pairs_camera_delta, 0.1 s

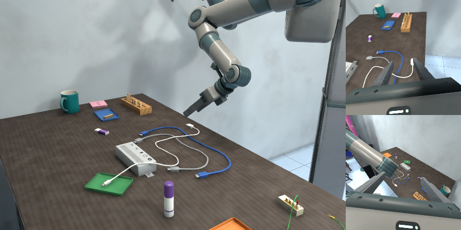R 66 -524 1513, -21 79 -58, -96 -5 28, 128. L 80 -17 1364, -57 47 67, 63 -26 73, 70. Camera 1369, 0 -93 -36

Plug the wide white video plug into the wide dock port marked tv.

R: position x=+0 y=+0 z=+0 rotation rx=+0.1 ry=+0.0 rz=+0.0 | L: position x=+14 y=+12 z=+34 rotation rx=+0.1 ry=+7.9 rz=+1.8
